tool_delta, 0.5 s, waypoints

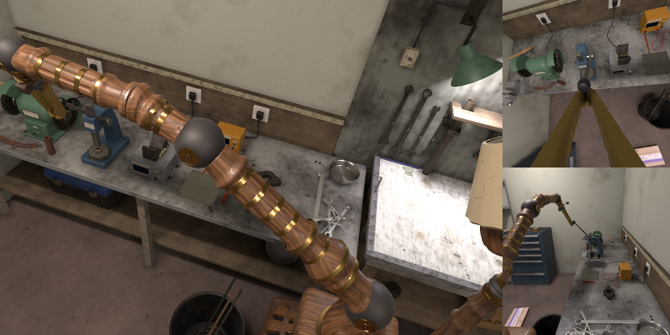R -573 806 1031, -1 90 44, 96 13 -23, 0. Camera 1227, 8 69 72, 99 -12 0

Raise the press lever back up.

R628499493509500500501
